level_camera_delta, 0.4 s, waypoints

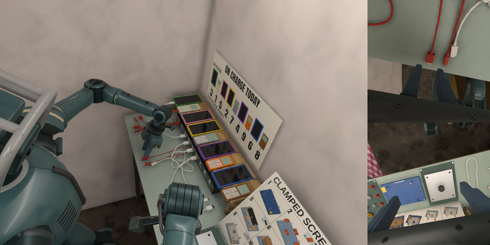R 33 598 223, 0 100 0, -33 0 94, 110. L -97 811 697, -32 94 -12, 34 0 -94, 27. Base. Camera 866, 6 67 74, 100 -9 0

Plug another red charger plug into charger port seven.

R500500500 L503540501501498500500 B500500500
